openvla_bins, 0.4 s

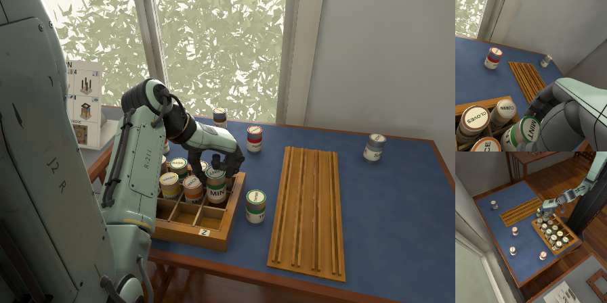R -30 51 712, 3 79 61, 92 -26 29, 42, tips 19 25 148, 31 86 150, 8 86 150, -14 51 67. Base. Camera 622, -3 -79 -61

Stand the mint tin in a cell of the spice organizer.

128 142 139 125 129 126 60 128 128 128 128 128 128 128 128 128 128 128 128 128 128 128
